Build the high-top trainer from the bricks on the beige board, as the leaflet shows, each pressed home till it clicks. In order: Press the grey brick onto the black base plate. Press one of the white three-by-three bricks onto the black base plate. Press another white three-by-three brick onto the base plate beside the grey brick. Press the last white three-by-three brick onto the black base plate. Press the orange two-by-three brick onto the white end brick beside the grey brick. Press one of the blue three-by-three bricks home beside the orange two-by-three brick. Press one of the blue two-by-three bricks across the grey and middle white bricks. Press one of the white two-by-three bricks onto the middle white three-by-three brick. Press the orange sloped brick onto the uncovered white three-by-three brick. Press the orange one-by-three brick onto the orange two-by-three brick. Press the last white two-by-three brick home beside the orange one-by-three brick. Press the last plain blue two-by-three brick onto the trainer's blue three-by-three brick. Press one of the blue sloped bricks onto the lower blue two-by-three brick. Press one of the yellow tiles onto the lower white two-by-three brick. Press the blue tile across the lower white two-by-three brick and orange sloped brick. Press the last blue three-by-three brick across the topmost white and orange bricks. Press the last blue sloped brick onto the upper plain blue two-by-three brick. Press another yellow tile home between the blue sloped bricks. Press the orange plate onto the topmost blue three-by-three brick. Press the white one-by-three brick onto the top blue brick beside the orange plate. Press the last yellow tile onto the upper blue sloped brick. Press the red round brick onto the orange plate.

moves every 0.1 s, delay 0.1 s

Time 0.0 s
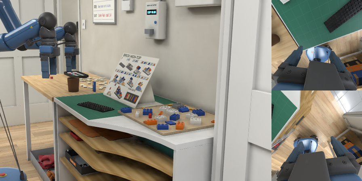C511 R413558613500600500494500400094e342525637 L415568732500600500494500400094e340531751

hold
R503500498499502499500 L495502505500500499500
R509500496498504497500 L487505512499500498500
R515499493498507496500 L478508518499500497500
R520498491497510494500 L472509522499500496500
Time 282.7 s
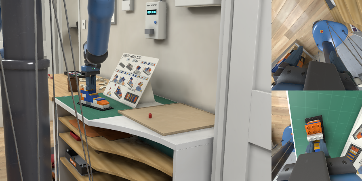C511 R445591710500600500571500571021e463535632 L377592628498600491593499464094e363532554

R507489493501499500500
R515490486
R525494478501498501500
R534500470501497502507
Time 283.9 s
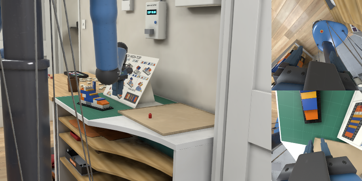C511 R489593673493600504562501579028e479554592 L377592628498600491593498464094e363531554

R546510459501496501500
R546510459501496501500
R545510460501497500500
R541511464501497500500
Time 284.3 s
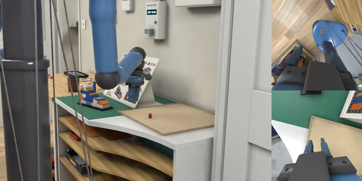C511 R506597657491599506558500582028e478555583 L377592628498600491593499464094e363531554

R533512470
R525512479500498500500
R515511488
R506508495
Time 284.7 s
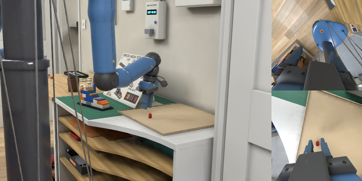C511 R522602643489599507555500584028e477555578 L377592628498600491593499464094e363531554

hold
R500501500
hold
hold
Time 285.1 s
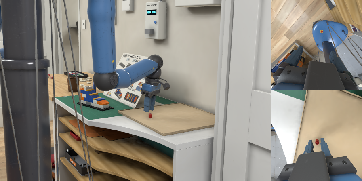C511 R523604643490599507554500584028e477555578 L377592628498600491593499464094e363531554

hold
R500506500
R500512499
R500513499
R500511500
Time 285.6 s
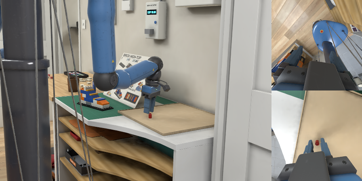C511 R523607642490599507554500584028e477555578 L377592628498600491593499464094e363531554

R500507500
hold
hold
R500500500500500500497
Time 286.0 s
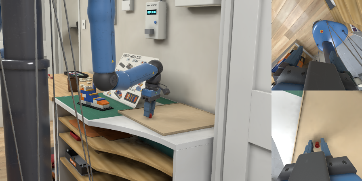C511 R523610642490599507555500584028e477555578 L377592628498600491593499464094e363531554

hold
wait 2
R500499500500500500497
hold
R500500500500500500497
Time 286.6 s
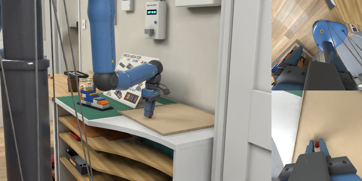C511 R523609642490599507555500584022e477555578 L377592628498600491593499464094e363531554

hold
R500500500500500500497
hold
R500500500500500500497
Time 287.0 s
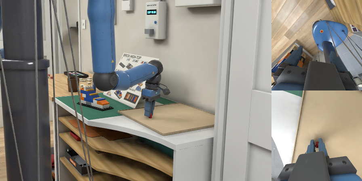C511 R523610642490599507555500584016e477555578 L377592628498600491593499464094e363531554

hold
R500499500
R500497500500500500496
R500493500500500500509
